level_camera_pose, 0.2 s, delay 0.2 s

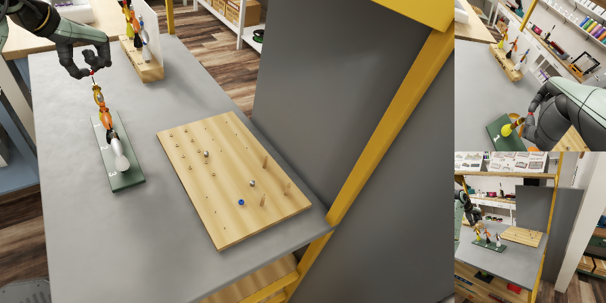R -316 397 639, 1 100 2, 59 -2 81, 0, tips 22 41 129, 25 67 131, 8 54 79, -13 50 70. Base. Camera 570, 4 72 70, 100 -6 0
R421599410501600502559498581000t500500500i500500500m500500500r500500500 B500500500

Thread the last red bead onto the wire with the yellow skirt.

R421602410501600502559498581000t500503499i500497498
